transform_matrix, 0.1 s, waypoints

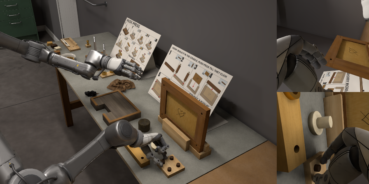R 655 -456 33, 32 -56 -77, 87 50 0, 12, tips 15 30 134, 16 71 135, 7 47 80, -11 44 71. L 742 -104 205, 73 -48 -49, 13 80 -59, 54, tips 13 -16 134, 25 -86 135, 6 -86 135, -11 -87 131. Base. Camera 212 -1024 791, 43 73 -53, 86 -51 0
right matrix: -0.385 0.867 0.318 0.655 0.662 0.499 -0.559 -0.456 -0.643 -0.005 -0.766 0.033; gripper: 0.012; thumb: 0.015 0.030 0.134; index: 0.016 0.071 0.135; middle: 0.007 0.047 0.080; ring: -0.011 0.044 0.071
left matrix: -0.676 0.125 0.726 0.742 -0.369 0.796 -0.480 -0.104 -0.638 -0.593 -0.491 0.205; gripper: 0.054; thumb: 0.013 -0.016 0.134; index: 0.025 -0.086 0.135; middle: 0.006 -0.086 0.135; ring: -0.011 -0.087 0.131
base: 0.000 0.000 0.000

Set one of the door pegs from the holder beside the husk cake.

right matrix: -0.379 0.867 0.324 0.655 0.668 0.499 -0.553 -0.455 -0.641 0.007 -0.768 0.033; gripper: 0.006; thumb: 0.016 0.035 0.134; index: 0.016 0.067 0.135; ring: -0.011 0.043 0.070
left matrix: -0.675 0.120 0.728 0.742 -0.376 0.793 -0.479 -0.103 -0.635 -0.597 -0.490 0.205; index: 0.025 -0.085 0.135
base: -0.001 -0.001 0.000
